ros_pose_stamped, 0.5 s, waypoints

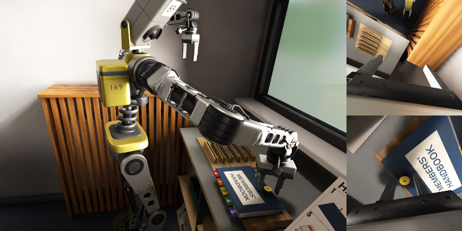R 371 -497 90, 0 0 -100, -76 65 0, 45. L 374 150 467, 0 0 -100, 0 100 0, 110. Base. Camera -180 -840 590, 39 83 -39, 91 -41 4
right_pose: {position: {x: 0.3709, y: -0.4969, z: 0.0899}, orientation: {x: -0.416, y: 0.909, z: 0.002, w: 0.001}}
right_gripper: {position: 0.0453}
left_pose: {position: {x: 0.3743, y: 0.1503, z: 0.4675}, orientation: {x: 0.000, y: 1.000, z: 0.000, w: 0.000}}
left_gripper: {position: 0.1100}
base: {forward: 0.0000, left: 0.0000, turn_left: 0.000}

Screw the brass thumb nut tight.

right_pose: {position: {x: 0.3708, y: -0.4966, z: 0.0895}, orientation: {x: -0.833, y: 0.553, z: 0.001, w: 0.000}}
base: {forward: -0.0001, left: 0.0000, turn_left: 0.000}
